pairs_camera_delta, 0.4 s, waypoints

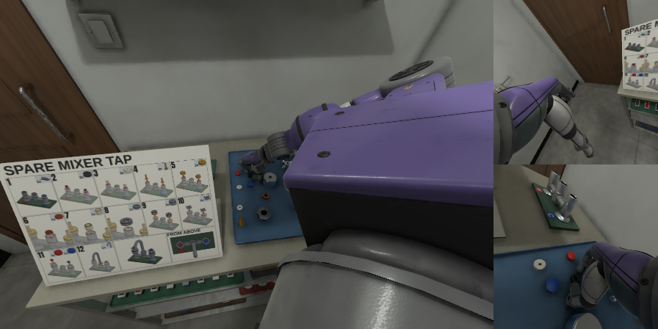R 15 47 662, 0 74 67, -70 -48 53, 14, tips 17 26 106, 17 68 108, 7 43 74, -10 40 66. L -424 238 -14, 0 73 68, 86 34 -37, 96, tips 15 12 123, 21 -106 124, 4 -106 125, -13 -107 122. Base. Head -60 43. Camera 485, 0 -74 -68

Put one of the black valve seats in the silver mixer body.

R: position x=+0 y=+1 z=+2 rotation rx=+0.1 ry=+0.0 rz=+0.0 grip=-7 thumb thumb_x=+1 thumb_y=+5 thumb_z=+0 index index_x=+1 index_y=-5 index_z=+0 middle middle_x=+0 middle_y=+0 middle_z=-1 ring ring_x=+0 ring_y=+0 ring_z=-1 | L: position x=+0 y=+0 z=+0 rotation rx=-0.2 ry=+0.0 rz=+0.0 | base forward=+0 left=+0 turn_left=+0.0 | head pan=+0.1 tilt=+0.0
